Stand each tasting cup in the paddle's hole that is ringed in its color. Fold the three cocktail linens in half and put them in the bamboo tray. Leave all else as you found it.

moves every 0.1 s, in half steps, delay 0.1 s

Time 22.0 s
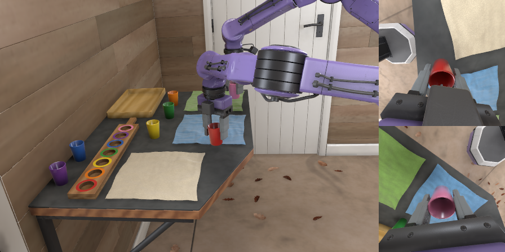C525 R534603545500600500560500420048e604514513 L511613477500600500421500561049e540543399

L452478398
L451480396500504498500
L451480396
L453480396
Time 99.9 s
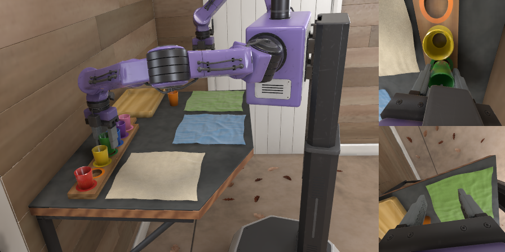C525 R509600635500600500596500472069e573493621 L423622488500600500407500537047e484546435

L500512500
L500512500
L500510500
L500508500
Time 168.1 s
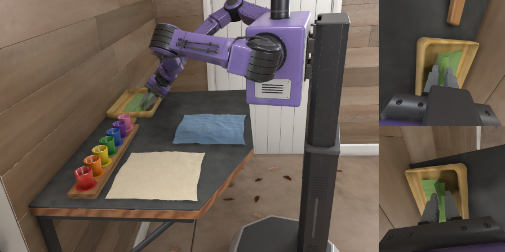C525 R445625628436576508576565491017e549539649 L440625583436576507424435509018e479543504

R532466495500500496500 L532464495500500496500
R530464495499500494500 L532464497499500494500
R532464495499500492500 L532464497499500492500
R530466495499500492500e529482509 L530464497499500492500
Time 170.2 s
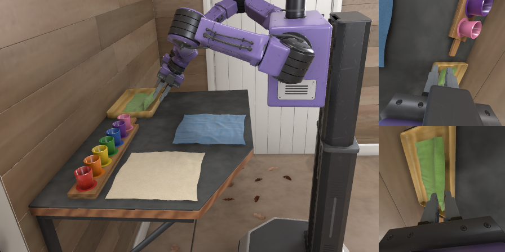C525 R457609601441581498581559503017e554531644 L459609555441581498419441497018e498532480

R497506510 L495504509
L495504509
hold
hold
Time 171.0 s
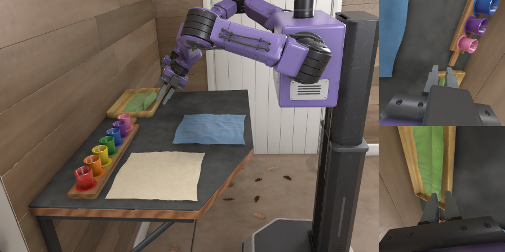C525 R458609595441581495581559507017e553531641 L462609549441581495419441493018e505532476

hold
hold
hold
R519502486499502494523 L515502486499502494522
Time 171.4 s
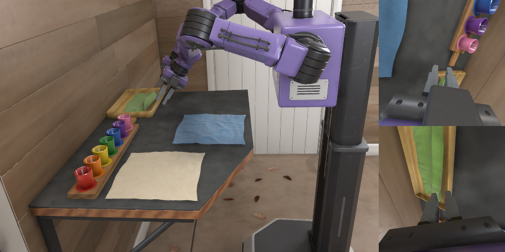C525 R458609595442581495581559507017e553531641 L462609549441581495419441493018e505532476

R539508472499506488500 L531508469499506486500
R565510449500508478500 L553512446500510478500
R584512435499512472500 L567514431499512472500
R595512424501512468500e483466468 L577514424501514468500
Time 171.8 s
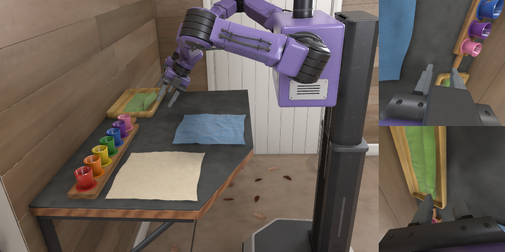C525 R463611591446584496584554504040e553528640 L466610545447585496416447496040e504532470

R599516424501514466500e480468466 L579514422498514464500
R599516426499514466500e476470460 L581516424498514464500
R601516426499514466500e476468456 L581516422498514464500
R601514426499514466500e475470452 L581516422498514464500
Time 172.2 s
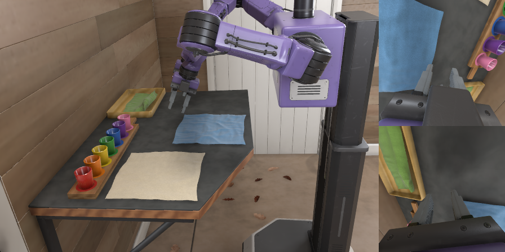C525 R480613578463593499593537497040e550523634 L480613532464593500407464503040e505532454

R601514424499514466500e473476448 L581516422498514464500
R599516424498514464500e469482447 L577520424499514466500
R597524426498512464500e465490447 L573526430499512468500
R586534433499508470500e461502452 L566536439497508472500
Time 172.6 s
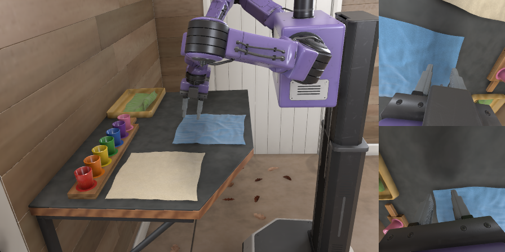C525 R497616565482598501598518489040e545518625 L493616518484599501402484512040e508534439

R573544442498504478500 L557544448496504478500
R554544454496502484500 L544544459497500486500
R539538468 L533536473499500490500
R522524482497500494500 L520522484
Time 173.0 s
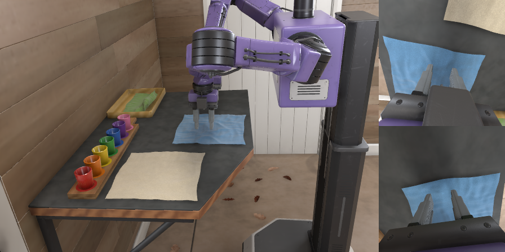C525 R511622554497600501599503485040e539519617 L504623509498600500401498516040e510538430

R509512493
hold
hold
hold
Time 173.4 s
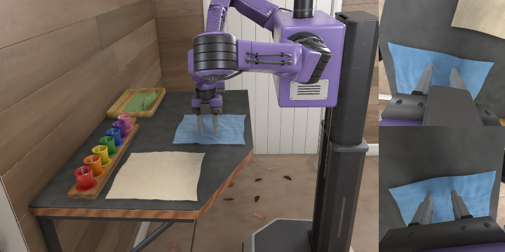C525 R513625552500600500599500485040e537520615 L506625507500600501401500516040e511539428

R500506500 L500506500
R500512500 L500512500
R500522500 L500522500498500500500
R500526500 L498526502
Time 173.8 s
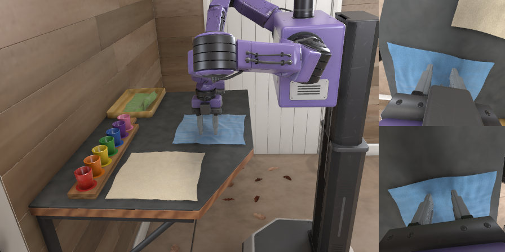C525 R513626552500600500599500485040e536520615 L506626507500600500401500516040e511540429

R500530502502500500500 L498530502
R500530502 L498530500
R500524500 L500524500
R498518500e492514501 L500518500
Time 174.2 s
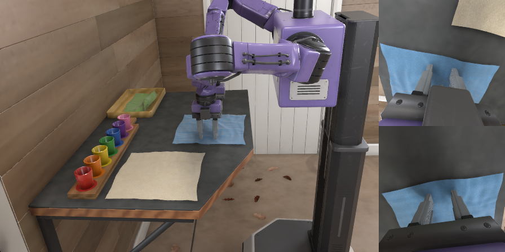C525 R513631552500600500599500485040e534522613 L506631507500600499401500516040e509542431

L500510500
hold
hold
R498506500500500500493 L500506500500500500493
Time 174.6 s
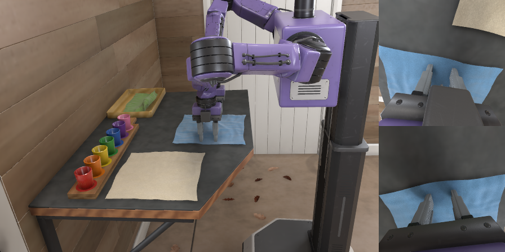C525 R513633552500600500599500485040e533524613 L506633507500600499401500516040e509543431

hold
L498506500500500500493
R498506500500500500493
L496506500500500500493
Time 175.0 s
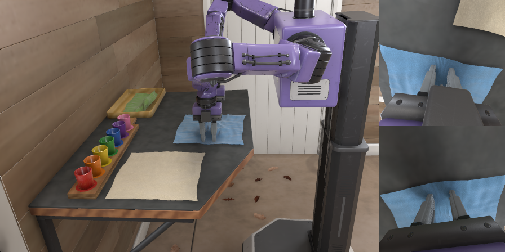C525 R513633552500600500599500485034e533524613 L506633507500600499401500516028e509543431

R498506500500500500493
L498506500500500500493
R498506500500500500493
L498506500500498500494
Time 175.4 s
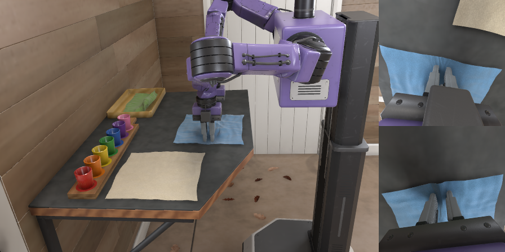C525 R513633552500600500599500485022e533524613 L506633507500600499401500516016e509543431

R498506502500500500494
L498506498500500500497
R498506502500500500497
L498506498500500500497
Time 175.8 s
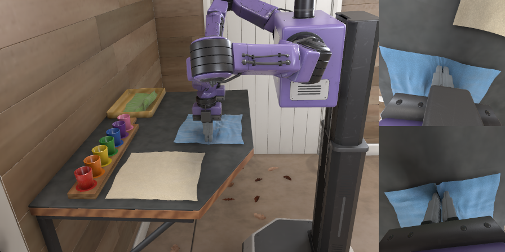C525 R513633552500600500599500485010e533524613 L506633507500600500401500515003e509543431

R498506502500500500497
hold
hold
hold
hold
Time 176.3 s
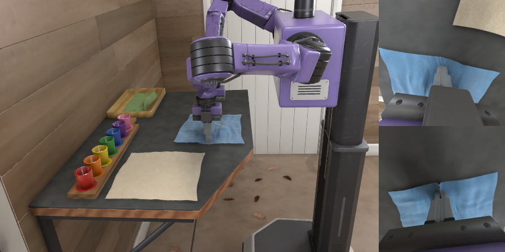C525 R513633552500600500599500485002e533524613 L506633507500600500401500515000e509543431

R498506502502500498504
hold
hold
R500506502500500500500
hold
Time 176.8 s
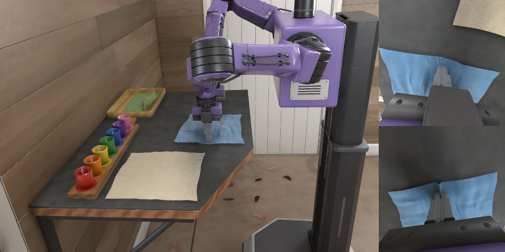C525 R513633552500600500599500485002e533524613 L506633507500600500401500515000e509543431

hold
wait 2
L498504500500500500540
L498500500
L498494500
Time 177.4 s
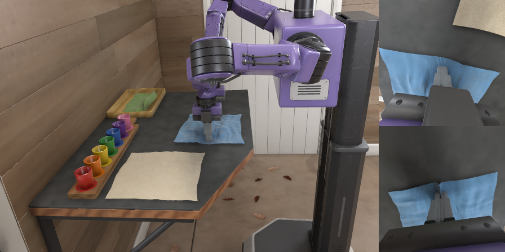C525 R513633552500600500599500485002e533524613 L506633507500600500401500515000e509543431

L500488500
L500484502
L500484504
L499488506
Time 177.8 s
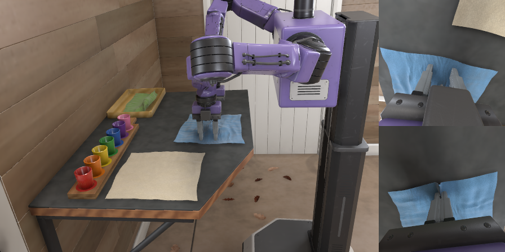C525 R513633552500600500599500485002e533524613 L506631507500600500401500515040e509542431

L499492506
hold
hold
hold
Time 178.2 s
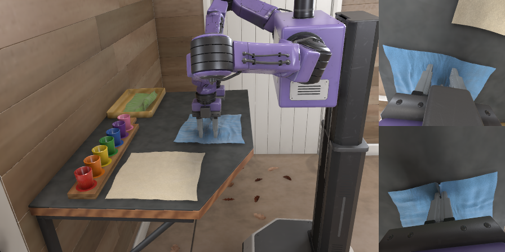C525 R513633552500600500599500485002e533524613 L506629508500600500401500515040e509541431

L500506502
L500510502
L500518502
L500520502
L500520502
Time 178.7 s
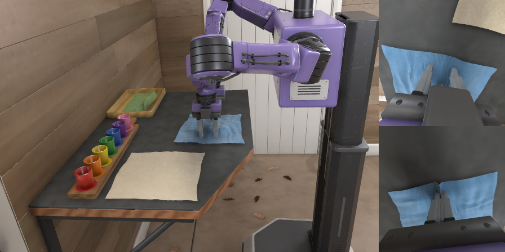C525 R513633552500600500599500485002e533524613 L506631508500600500401500515040e509542432

L500514500
L498508500
hold
hold
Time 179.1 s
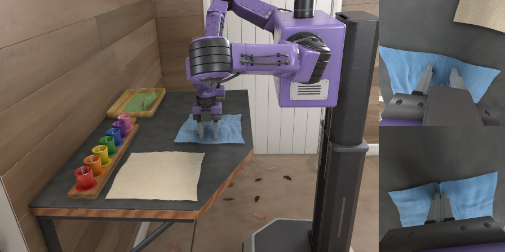C525 R513633552500600500599500485002e533524613 L506633508500600500401500515040e508543432

L498508500500500498493
hold
L498508500500500500493
hold
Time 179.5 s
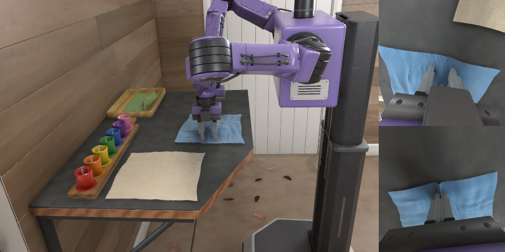C525 R513633552500600500599500485002e533524613 L506633508500600500401500515028e508543432

L500508500500500500493
hold
L500508498502500498493
hold
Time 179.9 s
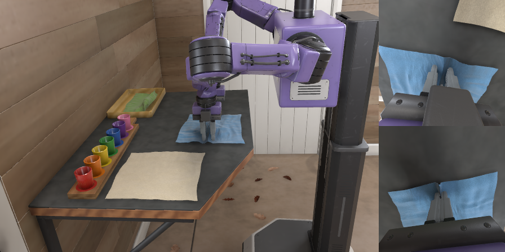C525 R513633552500600500599500485002e533524613 L506633508500600500401500515016e508543432

L500508498500500500494
hold
L500508500500500500497
hold
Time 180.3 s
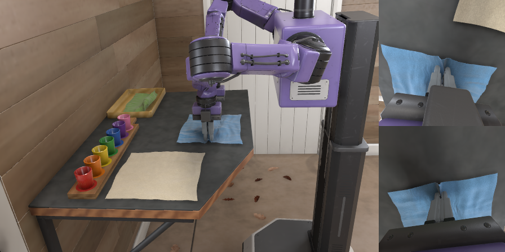C525 R513633552500600500599500485002e533524613 L506633508500600500401500515010e508543432

L498508500500500498497
hold
hold
hold
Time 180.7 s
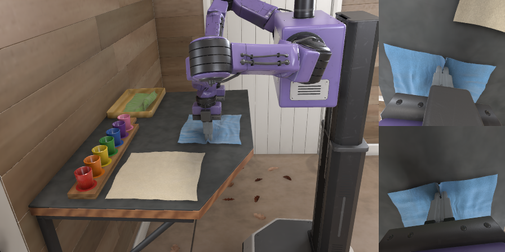C525 R513633552500600500599500485002e533524613 L506633508500600500401500515002e508543432

hold
L498508498500500500504
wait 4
R498494502 L498496498
R498480502 L498484498
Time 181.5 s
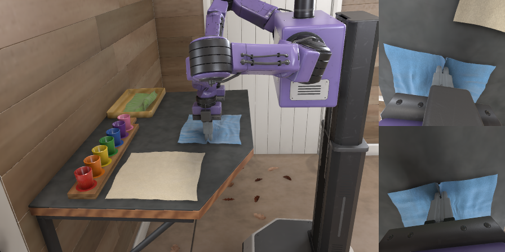C525 R513633552500600500599500485002e533524613 L506633508500600500401500516002e508543432

R498460500 L498464500
R502444500 L502448500
R504434500 L502440500
R502432500e528474519 L502440500
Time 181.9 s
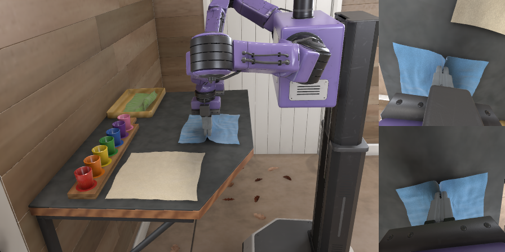C525 R513626552500600500599500485002e536521614 L506626508500600500401500516002e509540431

R498434502 L498440500
R494436503 L498440500
R490436505 L496440502
R488436505 L494440503
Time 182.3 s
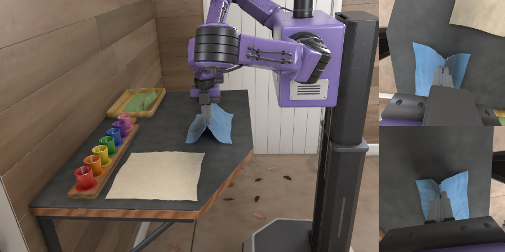C525 R513614552500600500599500485002e541516618 L506616508500600500401500516002e512535429

R483436508 L490442505500500500500
R477440510500498500500 L485442508
R469444515e516496517 L479446510500498500500
R464450520500496500500 L475448513
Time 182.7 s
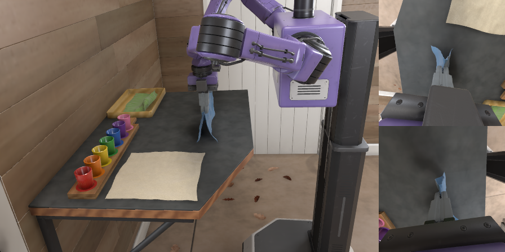C525 R509603554500600500599500485002e546512620 L504605509500600500401500515002e514531428

R458458524500494500500 L470454517500496500500
R453466529500492502500 L466458522500496500500
R447474533502492504500 L460466526498492502500
R443480536503490506500 L457472530499490506500
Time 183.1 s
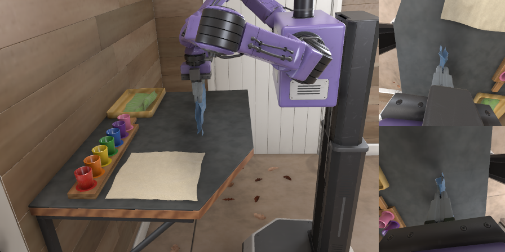C525 R502595558500600499599500489002e548512623 L499597513500600501401500513002e514527430

R444486540503490506500 L455478535499488508500
R444490540501490506500 L453482537501488508500
R444490540501490508500e495520515 L454486539501488508500
R443490538503490508500e493520513 L453490537501488506500
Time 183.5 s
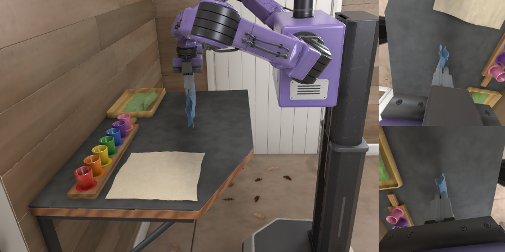C525 R492592564497600499600503495002e548514625 L491593519497600501400496507002e512525437

R445492536503490506500 L457490534499488506500
R451492531503492506500 L461490532499490506500
R460494526500494504500 L469492527501492506500
R472494519500494504500 L476496521500494504500
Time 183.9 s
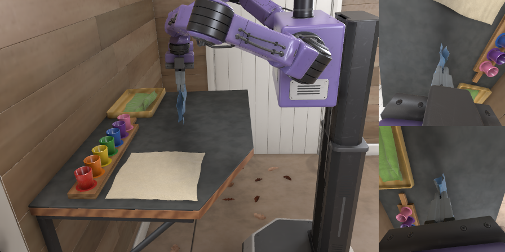C525 R483591570493600500600507500002e546517626 L484591525493600500400493500002e510524444

R485496512 L485498512
L494500505500498502500
R498500500
hold
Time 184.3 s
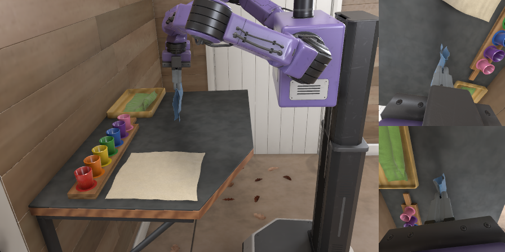C525 R480590572492600500600508502002e546518627 L481590527492600500400492498002e509524447

hold
hold
hold
hold
hold
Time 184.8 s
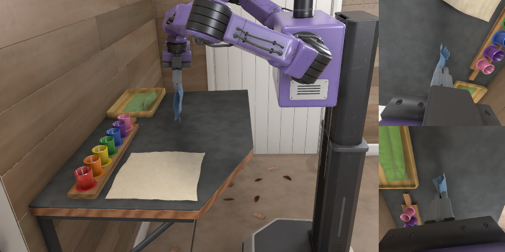C525 R480590572492600500600508502002e546518627 L481590527491600500400491498002e509524447

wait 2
B502500497
B510500484
L498500500 B521499466
R497502506 L495502507 B531499453
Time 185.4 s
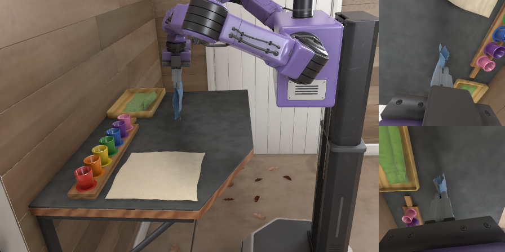C525 R481590574492600500600508500002e547518628 L481590529491600501400491500002e506524449

B535499452
B533499455
B525500464
B513500483
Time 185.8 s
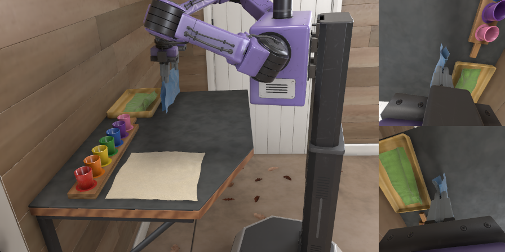C525 R476591598493600501598507483002e551518638 L468591554492600501402492517002e484524468

R507494493 L507494491
hold
hold
hold
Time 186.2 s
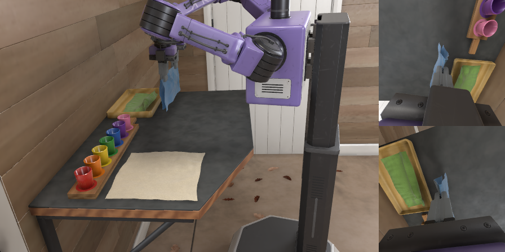C525 R476590599492600502598508483002e551518640 L468590555491600502402491517002e479524471

hold
L500502502
hold
hold
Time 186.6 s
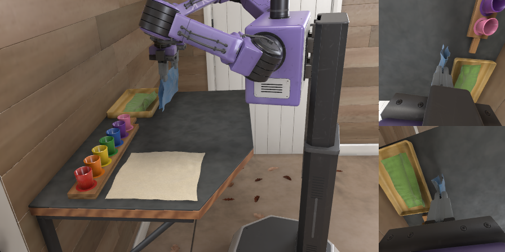C525 R476590600492600501598508482002e551518640 L467591556492600502402492518002e479524472

hold
hold
hold
hold
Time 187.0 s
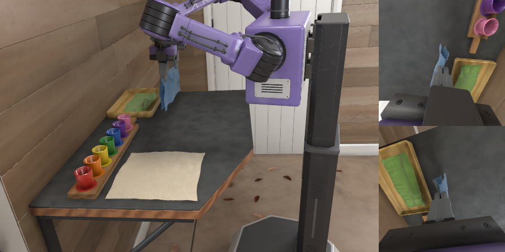C525 R476590600492600501598508482002e551518640 L468591556492600502402491518002e479524472

hold
hold
hold
hold
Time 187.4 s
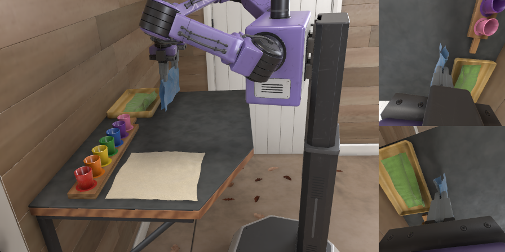C525 R476590600492600501598508482002e551518640 L468590556492600502402491518002e479524472

hold
hold
hold
hold
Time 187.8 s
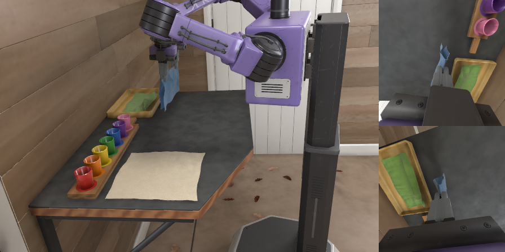C525 R476590600492600501598508482002e551518640 L468591556492600502402491518002e479524472

hold
hold
hold
R489500509500500502500 L491500509500500502500
R478500518500498504500 L480500520500498504500
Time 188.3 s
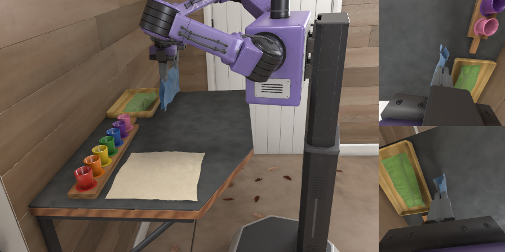C525 R476590600492600501598508482002e551518640 L468591556492600502402491518002e479524472

R461500534501498506500 L463500534501498506500
R452502543501498508500 L454500543501498508500
R444500548503498510500 L446500548501498510500
R443500550503498512500 L447500550501498512500
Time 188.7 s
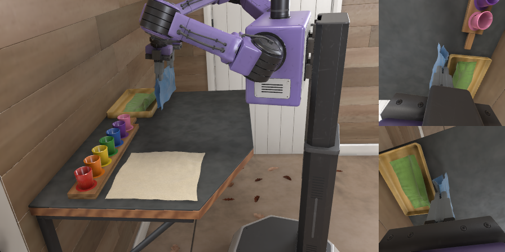C525 R469590606489599502598511483002e550520640 L461591561488599502402488517002e479524477

R443500548503498512500e484524506 L447498550501496512500
R443500548501498512500 L447498550503496512500
R443500548501496512500 L444498548503496512500
R441500548501496512500 L443500548503498512500
